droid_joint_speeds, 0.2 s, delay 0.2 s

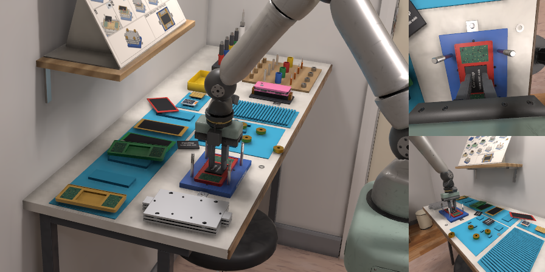R joints 15 33 9 114 -19 34 99, 500 -84 32, 0 -10 -100, -100 0 0, 21. Torso joints 536. Camera 67 1387 839, 28 -86 -43, -94 -33 5

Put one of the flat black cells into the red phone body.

[0.01, -0.04, 0.01, -0.01, 0.02, 0.05, -0.03, 0.81, 0.002]
